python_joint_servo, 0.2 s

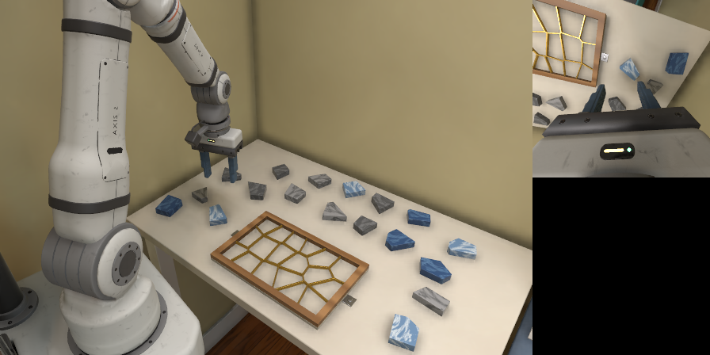R joints -30 18 125 0 38 0, 417 207 152, 0 0 -100, -50 87 0, 58. Torso joints 556. Camera -22 -525 729, 51 64 -57, 77 -64 -3
arm.servo_j([-0.526, 0.308, 2.176, -0.004, 0.659, 0.008])
arm.gripper.move(0.058)
torso.move(0.556)

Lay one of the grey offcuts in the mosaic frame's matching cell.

arm.servo_j([-0.611, 0.425, 2.118, 0.005, 0.595, -0.081])
